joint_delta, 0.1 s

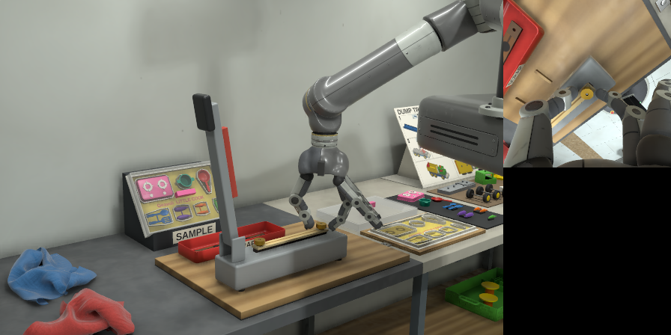R joints 29 80 60 108 110 -68 33, 530 163 111, 0 0 -100, -47 -88 0, 31, tips 0 -28 176, 30 121 160, 0 26 178, -30 125 157. Torso joints 958. Camera -691 689 543, 93 -27 -23, -28 -96 1

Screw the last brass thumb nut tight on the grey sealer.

R499499500500500501502495t500505500i500504496m500497501r500499500
